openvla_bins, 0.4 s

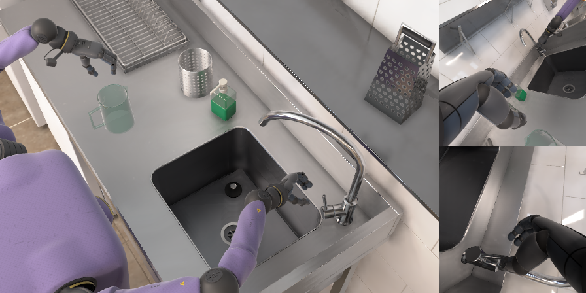R 245 133 1540, 83 36 43, 10 -85 52, 34, tips 17 15 105, 26 65 106, 7 65 106. L -346 -227 1615, 29 58 76, -96 18 23, 44, tips 17 -10 106, 26 -70 106, 7 -70 106. Camera 2372, -2 -58 -81

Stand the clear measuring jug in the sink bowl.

132 131 131 126 129 126 107 128 128 128 128 128 128 128 128 128 93 134 195 132 152 140 137 128 128 128 128 128 128 128 128 128
